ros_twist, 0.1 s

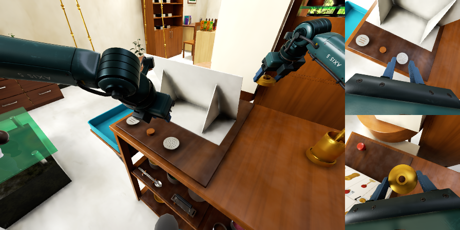R 660 -407 203, 51 -4 -86, -7 -100 0, 73. L 449 20 183, 51 -26 -82, -46 -89 0, 34. Base. Camera 116 -2 441, 79 -3 -61, -3 -100 0

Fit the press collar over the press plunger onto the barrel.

right_twist: {linear: {x: 0.000, y: 0.000, z: 0.000}, angular: {x: 0.00, y: 0.00, z: 0.00}}
right_gripper: {position: 0.063}
left_twist: {linear: {x: 0.000, y: 0.000, z: 0.000}, angular: {x: 0.00, y: 0.00, z: 0.00}}
left_gripper: {position: 0.034}
cmd_vel: {linear: {x: -0.081, y: -0.148}, angular: {z: -0.38}}
